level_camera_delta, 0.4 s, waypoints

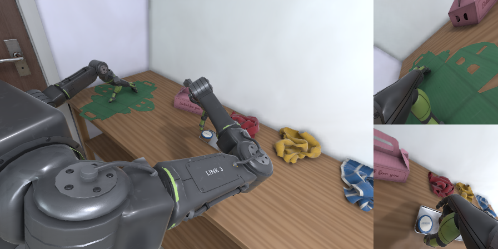R 158 462 608, 0 100 0, 84 0 54, 49, tips 15 3 124, 15 91 125, 6 43 74, -10 40 66, -22 39 59. L -283 545 890, 1 100 2, -61 2 -79, 96, tips 13 37 105, 21 -130 107, 4 -131 108, -13 -131 104, -30 -124 85. Base. Camera 540, 8 61 79, 99 -12 0

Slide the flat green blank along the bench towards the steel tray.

R500500500500500500499t500500500i500500500m500500500r500500500l500500500 L526504443501494499500t504499502i500500500m500500500r500500500l500499499 B500500500
